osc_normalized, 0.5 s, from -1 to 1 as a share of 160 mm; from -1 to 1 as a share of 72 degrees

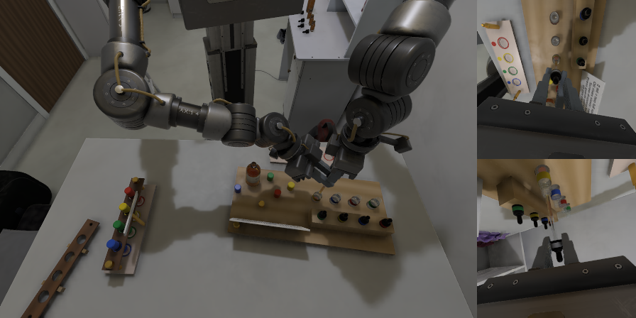R 593 97 148, 52 67 -53, -79 61 0, 20. L 594 98 182, 0 0 -100, 79 -61 0, 26. Base. Camera 799 -193 666, -53 13 -84, 25 97 -1

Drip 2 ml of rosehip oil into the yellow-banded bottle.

[0.000, 0.000, 0.000, 0.000, 0.000, 0.000, 1.00, 0.001, -0.003, 0.001, 0.000, 0.000, 0.000, 1.00, 0.000, 0.000, 0.000]
